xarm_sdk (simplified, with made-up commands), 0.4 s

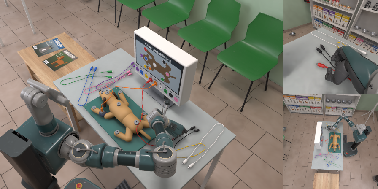R 540 -415 34, 46 0 -89, 0 -100 0, 13, tips 17 28 106, 17 67 108, 6 43 74, -10 40 66, -22 39 60. Base. Camera -258 -639 1209, 58 34 -74, 51 -86 0
arm.set_servo_cartesian([540.4, -414.8, 33.8, 179.9, -27.2, -0.2])
arm.set_gripper_position(111)
arm.move_thumb(17.3, 27.6, 106.2)
arm.move_index(17.2, 66.8, 107.9)
arm.move_middle(5.9, 43.5, 74.4)
arm.move_ring(-10.2, 40.4, 65.7)
arm.move_little(-21.7, 38.8, 59.6)
base.move(0.0, 0.0, 0.0)

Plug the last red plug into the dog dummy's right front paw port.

arm.set_servo_cartesian([556.0, -414.9, 24.9, 179.6, -27.3, 0.1])
arm.set_gripper_position(108)
arm.move_thumb(17.2, 27.5, 106.2)
arm.move_index(16.9, 66.7, 107.8)
arm.move_middle(5.9, 43.5, 74.3)
arm.move_ring(-10.2, 40.4, 65.2)
arm.move_little(-21.4, 38.8, 59.7)
base.move(0.1, 0.0, 0.0)
